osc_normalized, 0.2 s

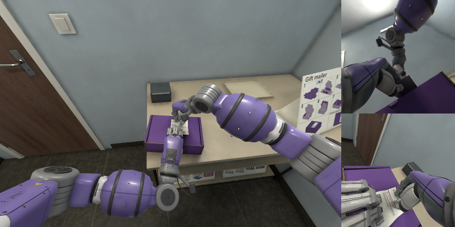R 540 3 909, 0 0 -100, 78 63 0, 13, tips 15 32 124, 21 60 125, 5 60 125, -12 61 122. L 466 3 925, 92 -5 -38, -38 2 -93, 0, tips 16 -39 123, 21 -52 125, 5 -52 125, -12 -48 120. Base. Camera 148 7 1358, 70 6 -72, 9 -100 0

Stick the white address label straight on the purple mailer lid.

[0.000, 0.000, 0.000, 0.000, 0.000, 0.000, 0.67, 0.000, 0.000, 0.000, -0.001, 0.008, 0.003, 0.000, 0.000, 0.000, 0.000, 0.000, 0.000, 0.002, 0.000, 0.004, 0.000, 0.000, 0.000, 0.95, 0.000, 0.014, 0.001, 0.000, -0.008, -0.002, 0.000, -0.008, -0.002, 0.001, -0.021, -0.003, 0.000, 0.000, 0.000]
